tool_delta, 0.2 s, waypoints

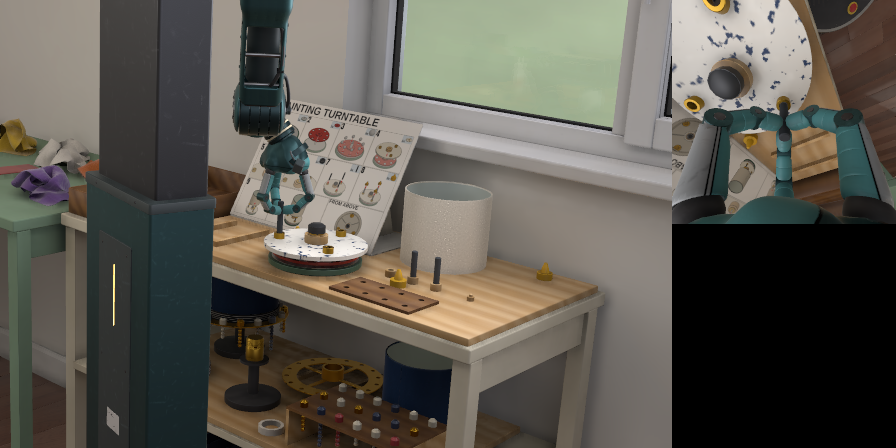R -79 560 2189, -3 100 0, -98 -3 18, 7, tips 0 -11 135, 10 6 136, -11 6 136. Base. Camera 1449, 1 25 97, 100 -6 0

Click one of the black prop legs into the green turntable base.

R500500509500500500493t500513489i481489482m519489482 B500500500
